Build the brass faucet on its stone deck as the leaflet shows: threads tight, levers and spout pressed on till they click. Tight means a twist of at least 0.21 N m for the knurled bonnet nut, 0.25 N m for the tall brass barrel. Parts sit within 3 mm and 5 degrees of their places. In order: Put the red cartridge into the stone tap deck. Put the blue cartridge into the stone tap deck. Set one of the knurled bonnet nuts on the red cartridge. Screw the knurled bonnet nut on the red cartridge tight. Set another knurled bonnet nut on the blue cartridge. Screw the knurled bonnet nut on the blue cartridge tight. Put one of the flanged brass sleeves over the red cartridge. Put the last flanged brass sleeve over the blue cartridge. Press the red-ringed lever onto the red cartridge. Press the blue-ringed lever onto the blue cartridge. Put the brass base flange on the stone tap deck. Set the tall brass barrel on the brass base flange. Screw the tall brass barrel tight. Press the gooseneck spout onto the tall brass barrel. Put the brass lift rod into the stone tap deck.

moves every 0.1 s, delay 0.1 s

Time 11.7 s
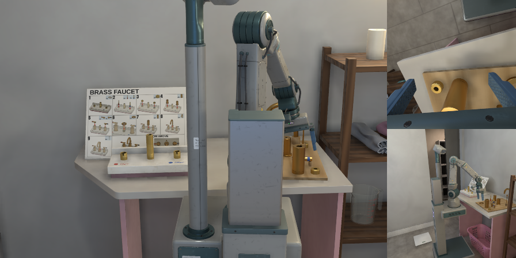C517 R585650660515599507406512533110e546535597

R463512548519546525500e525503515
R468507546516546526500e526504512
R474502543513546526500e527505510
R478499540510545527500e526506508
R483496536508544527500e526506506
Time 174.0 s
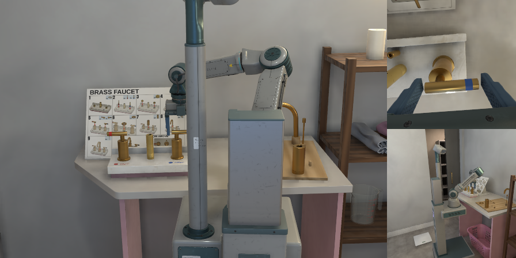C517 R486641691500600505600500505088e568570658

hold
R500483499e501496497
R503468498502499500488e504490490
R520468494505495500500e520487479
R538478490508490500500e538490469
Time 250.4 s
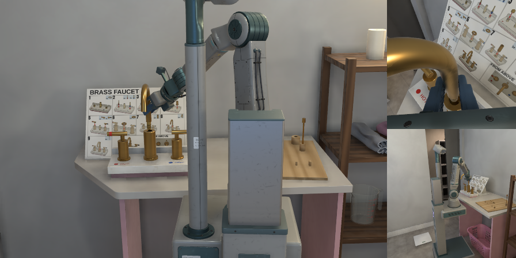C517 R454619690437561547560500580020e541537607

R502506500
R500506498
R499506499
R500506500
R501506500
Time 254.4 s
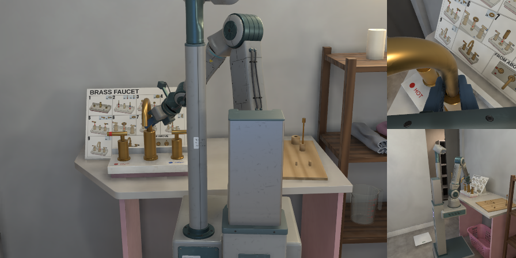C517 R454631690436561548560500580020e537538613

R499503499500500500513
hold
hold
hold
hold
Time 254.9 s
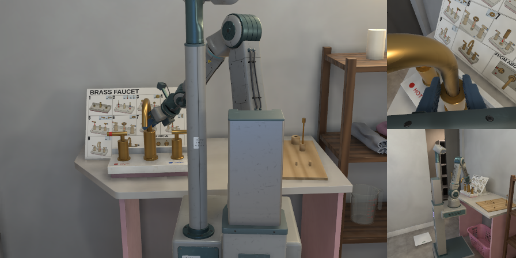C517 R454632690436561548560500580033e536538613

hold
R511489492
R523478484500501500500
R534471483500504500500
R539471489499508499500
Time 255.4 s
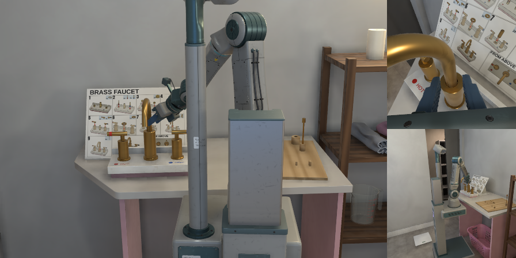C517 R463624685437560549562500578033e538535598

R546475499498510499500
R553480506499511499500
R557485512499512499500e488504471
R556487513499512499500e488504480
R556489514499512499500
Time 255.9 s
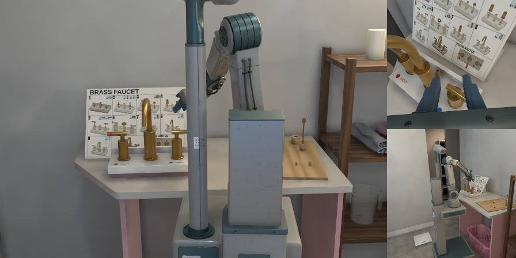C517 R490614689450563560576500564033e532536577

R557491515499512499500
R558493516499512500500
R557494515499512500500
R557495515499512499500
R556495516499512499500
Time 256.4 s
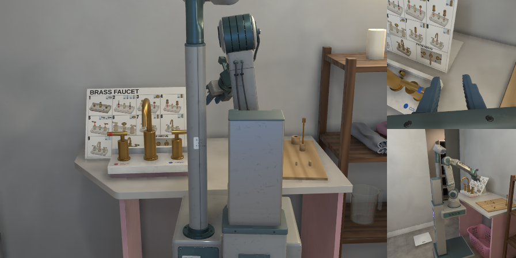C517 R521610697464564568589500546033e531536578

R556496516499512499500
R557498516499512499500
R558499516499512499500
R557500516499512500500
R556502516499512500500
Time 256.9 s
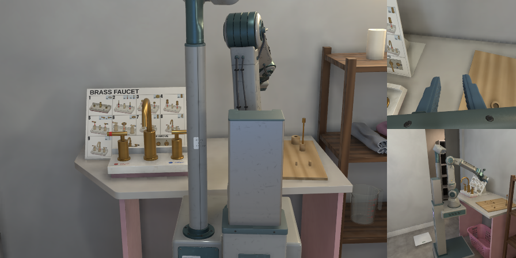C517 R551609706480566572596500526033e537535587

R557503517499512499500
R557505517499512499500
R556506517499512500500
R555508517499512500500
R555511517499512499500
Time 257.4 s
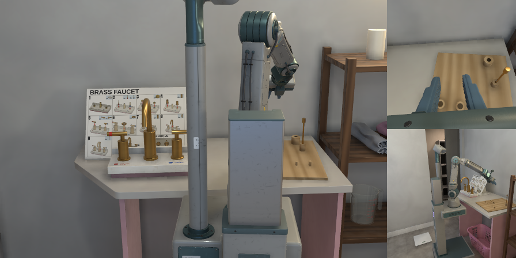C517 R581612716496568573600501505033e549536600

R554516518499512499500
R552520518499512500500
R544526517499511500500
R536531515499510500500
R522531512500508499500e524511520
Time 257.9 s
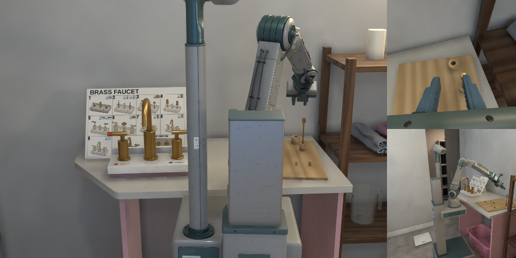C517 R606624726511570571599500484033e564541616

R511527510500506499500
R503516505
R499506502
hold
hold
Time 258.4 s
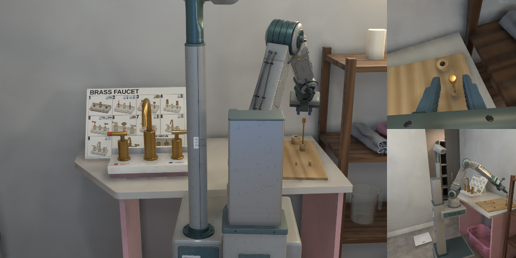C517 R609632728515569570598500479033e569544620

R501508504
R502517508
R503521511
R502519510
R501514508
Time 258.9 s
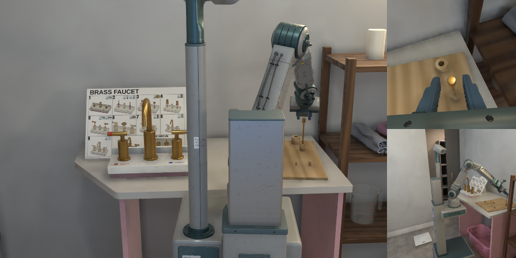C517 R610640732515569570598500479033e575548624

R502510506
hold
R500501501
hold
R500500500500500500467
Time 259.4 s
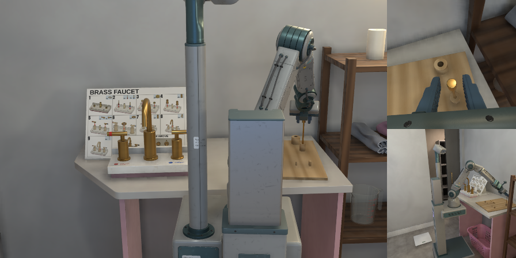C517 R610642734515569570598500479033e578549626

hold
hold
hold
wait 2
R500484500
R497467500500498500500
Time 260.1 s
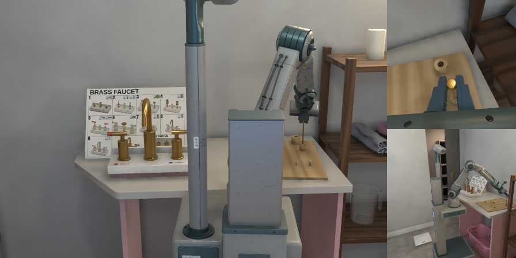C517 R610640734515569570598500479013e575548626

R483458497500492500500
R467461495500487500500
R456469492500484500500
R447477491500483500500
R443483491500483500500
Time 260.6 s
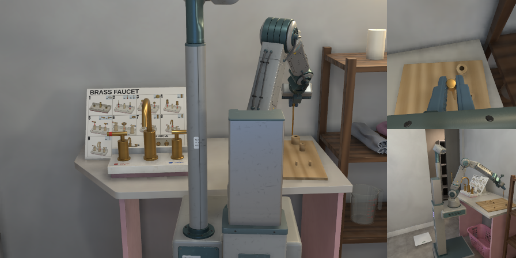C517 R592622731499569572600499502013e562541616

R443486490500483500500
R442488489500482500500
R441489489500482501500
R441490490500483501500
R442492489500483500500
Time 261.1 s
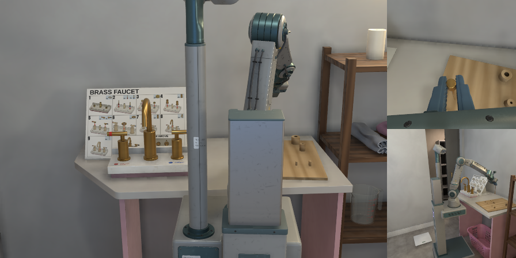C517 R561616724477569568595500533013e553537608

R441493489500483500500
R442494488500483500500
R441494489500482501500
R442495488500483501500
R442496488499483500500
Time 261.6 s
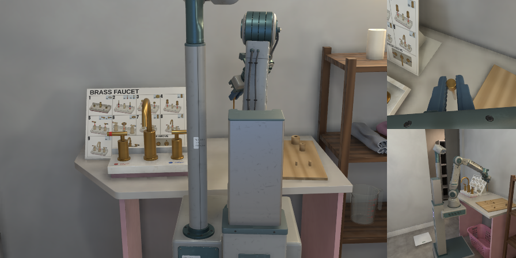C517 R530613717457569558580500560013e547536603

R442496487500483500500
R442497488500483500500
R442498487500483500500
R443499488500483500500
R443499487500483501500
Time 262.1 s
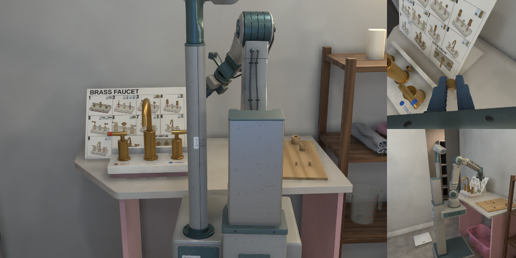C517 R499611710442570542557499582013e545536605

R443501487500483501500e504504517
R443502487500483500500
R444504487500483500500
R443506487500483501500
R447510488500484501500
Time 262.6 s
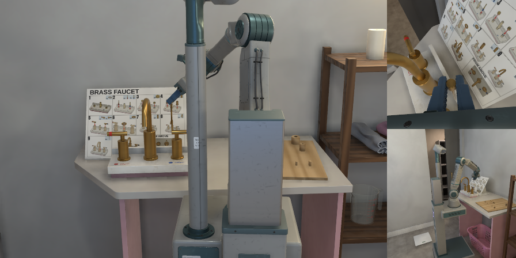C517 R469613702431570521529499596013e545539617

R453514489500485500500
R468519491500488500500
R483521495500493500500
R495514498500497501500
hold
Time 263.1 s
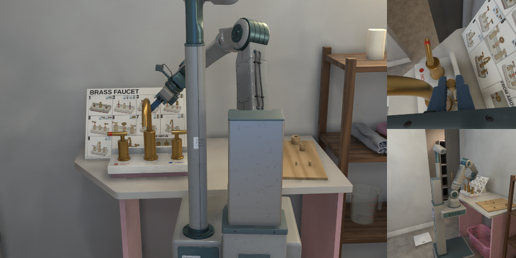C517 R454622698429569508511500599013e544544630

R501500500
hold
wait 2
R500501501
R501503502
R501504503499500499500
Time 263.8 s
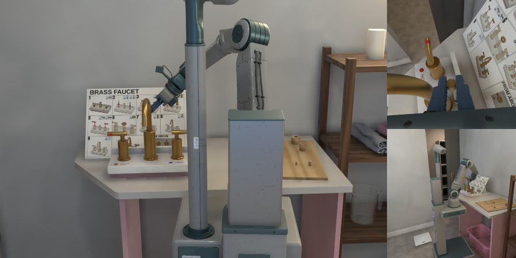C517 R454623699428569508511500599013e544544631

R501505502
R500505501
R501506500
R501506500
R500506500
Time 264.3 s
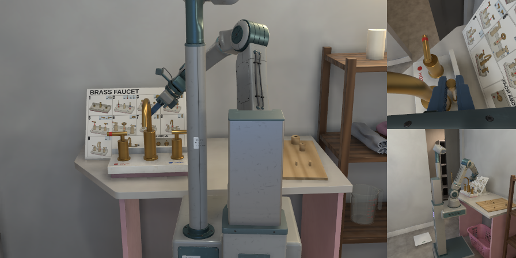C517 R454625699429570508511500599013e544545632

R500500500
hold
hold
hold
hold
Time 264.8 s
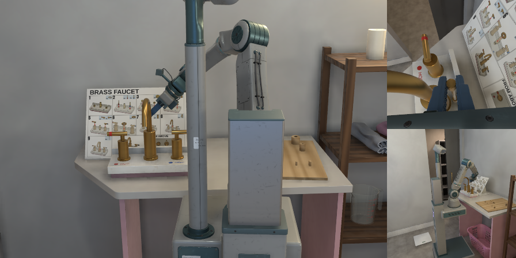C517 R454625699429570508511500599013e544545632

hold
R500498500
R500497500
R499497500
R498499500
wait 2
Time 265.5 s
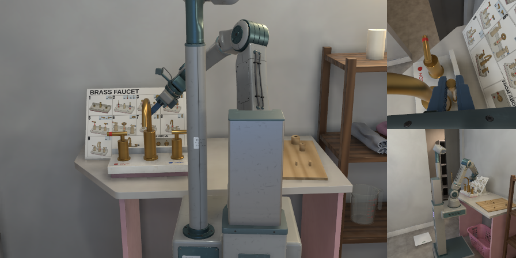C517 R453625699429570508511500599013e544545632

hold
R500501500
R500503500
R500505500
R500506500
R500505499
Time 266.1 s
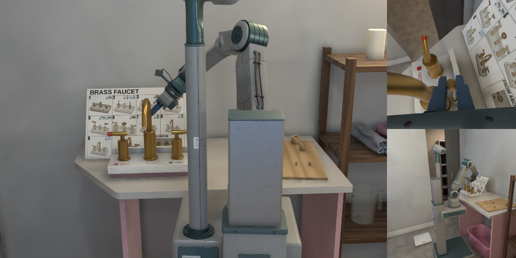C517 R453627699429570508511500599013e544546633

hold
hold
hold
R500506500
R500513500
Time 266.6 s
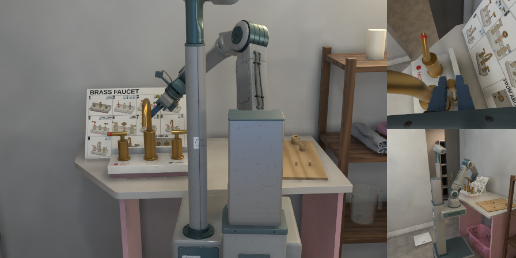C517 R453628699429570508511500599013e544546634

R500514500
R501509500
R500504499
hold
hold
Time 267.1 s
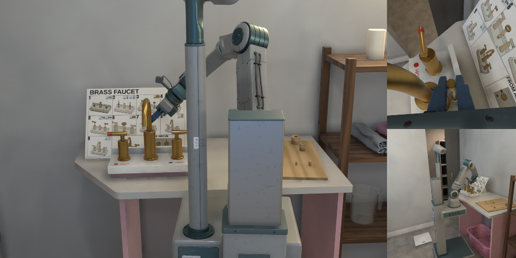C517 R453632699429570508511500599013e544547636

R500500500
R500500500500500500510
R500500500500500500509
hold
hold
hold
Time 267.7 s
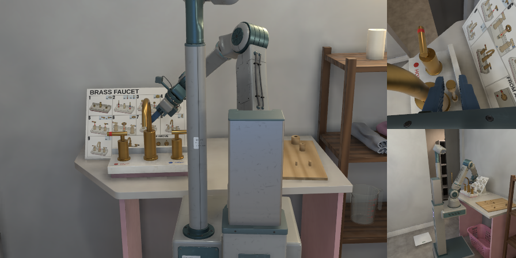C517 R453632699429570508511500599022e544547636

hold
hold
R508493499
R516485498
R523476497
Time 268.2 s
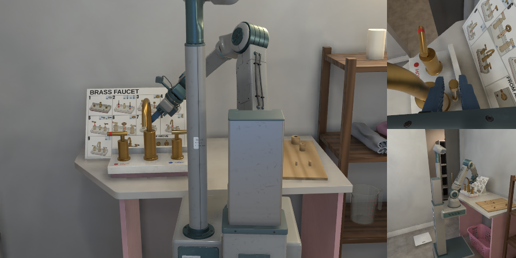C517 R456631699429570508511500599022e546546633

R527472496500500501540
R531469496500500501540
R533468496500499500540
R530469496500499500518
R527472496
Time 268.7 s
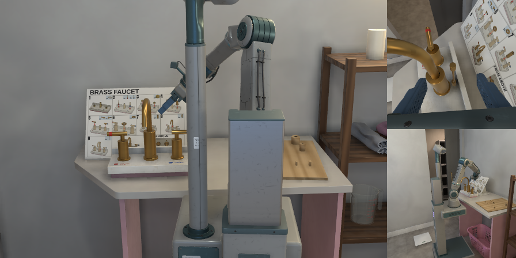C517 R471615697429570508511500599080e548540618

R522478497499500500500
R517483498
R509491500
hold
R500500500
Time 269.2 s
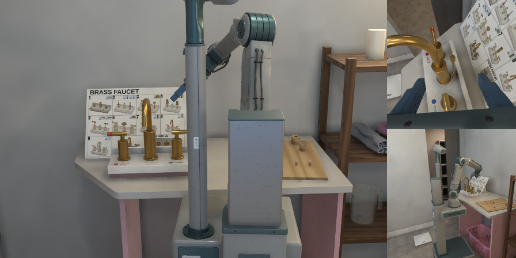C517 R480606696429570508511500599080e547538612

hold
hold
hold
hold
hold
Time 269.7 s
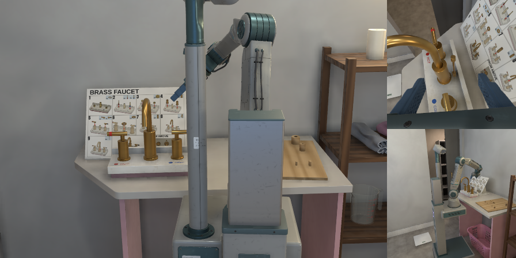C517 R480606696429570507511501599080e547538612

hold
hold
hold
hold
hold
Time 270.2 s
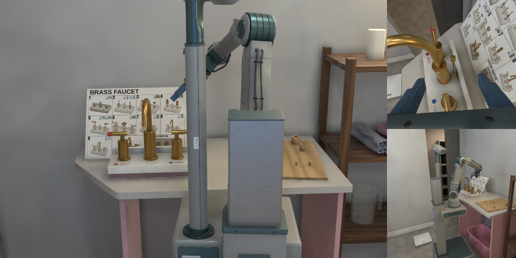C517 R480606696429570507511501599080e547538612

done
